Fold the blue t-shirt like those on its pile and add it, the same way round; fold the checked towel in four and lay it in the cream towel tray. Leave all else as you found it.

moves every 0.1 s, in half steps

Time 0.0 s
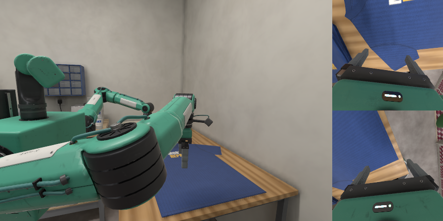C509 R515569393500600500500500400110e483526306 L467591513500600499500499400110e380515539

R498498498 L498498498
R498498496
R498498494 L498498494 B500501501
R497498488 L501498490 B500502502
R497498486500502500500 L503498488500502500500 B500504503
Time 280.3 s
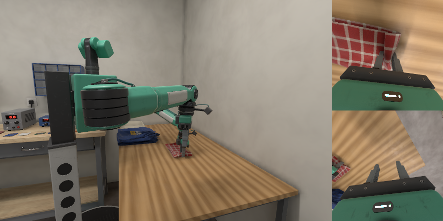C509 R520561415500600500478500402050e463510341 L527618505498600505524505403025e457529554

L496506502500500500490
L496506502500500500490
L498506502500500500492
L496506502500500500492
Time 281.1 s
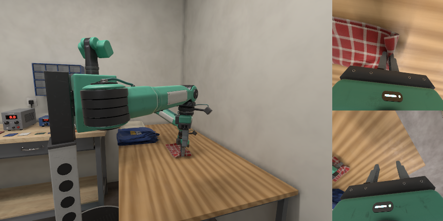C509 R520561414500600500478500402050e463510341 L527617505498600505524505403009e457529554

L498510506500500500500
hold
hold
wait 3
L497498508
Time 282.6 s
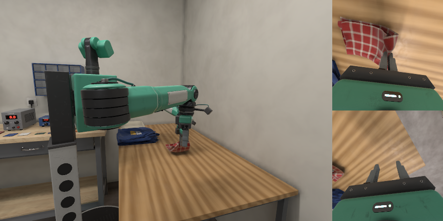C509 R520561415500600500478500402050e463509341 L525599512498600509524509403004e457515563

L490446527
L488448527
L488450531e492466527
L485452533e490468529
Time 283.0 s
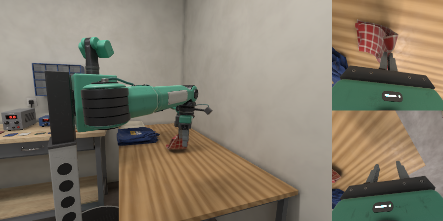C509 R520561415500600500478500402050e463509341 L523588518498600510524510403004e455508570

L487452535e488472531
L485456535e488474529
L485456537e486472531
L485462535e486480529
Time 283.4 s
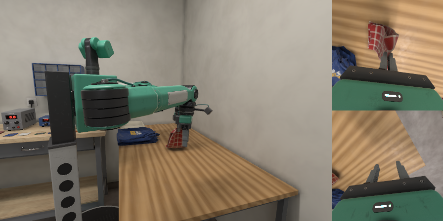C509 R520561415500600500478500402050e463509341 L521579526498599510524510403004e452501578

L488466531e486482525
L488476523e491486515
L493482517
L493492508
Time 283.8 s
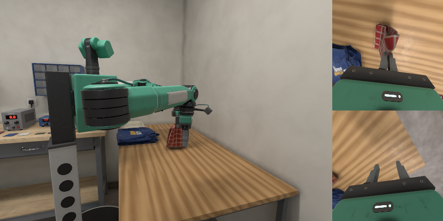C509 R520561415500600500478500402050e463510341 L519574531497599510524510403004e449497583

hold
hold
L498498502
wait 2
L493486510
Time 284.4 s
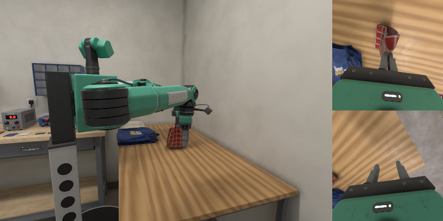C509 R520561415500600500478500402050e463510341 L519573532497599510524510403004e449497583

L488472521
L485458533
L481448541
L478444548500498500500
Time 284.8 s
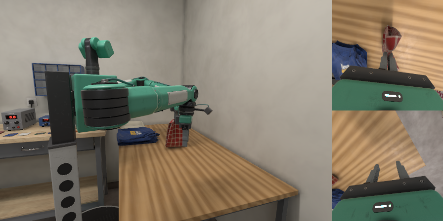C509 R520561415500600500478500402050e463510341 L516564539497600510524510403004e445493589

L476446550e473470534
L476450550e471472534
L476452552e469472534
L474458554e467476534
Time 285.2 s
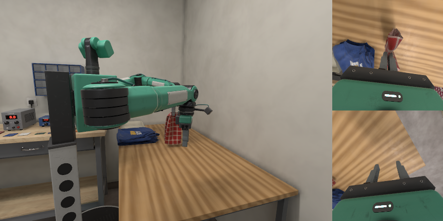C509 R520561415500600500478500402050e463509341 L512554550497599510524510404004e438486598

L471460558
L469462558500498500500
L469464560
L469466560502498502500
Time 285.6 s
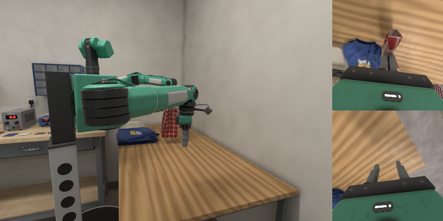C509 R520561415500600500478500402050e463510341 L506546563497599510525510404004e429482606

L467468560e464484529
L467470560e459482531
L465472561
L463474561502498500500
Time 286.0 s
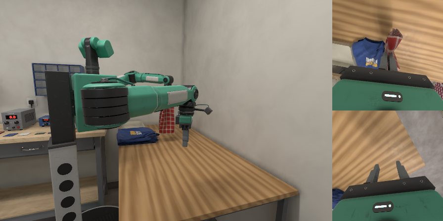C509 R520561415500600500478500402050e463509341 L499540576497599510526511404004e420479614

L463476561
L465478563
L463482563500498500500e454492527
L463488563
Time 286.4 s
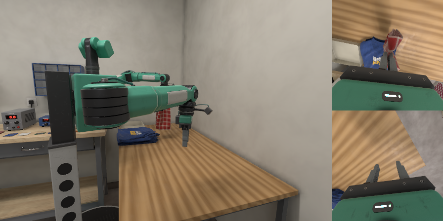C509 R520561415500600500478500402050e463509341 L492536589497599511527511404004e410478621

L461492563502498500500
L459494563504498500500
L461496565504500502500
L461498565504500502500
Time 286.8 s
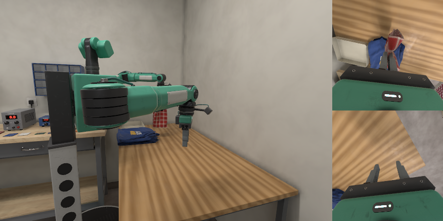C509 R520561415500600500478500402050e463509341 L486535602496599513528513405004e399478626

L459500563504500500500e456502519
L457500563504500500500e457500517
L457498563504500502500e457504517
L459496565506500502500e459506515
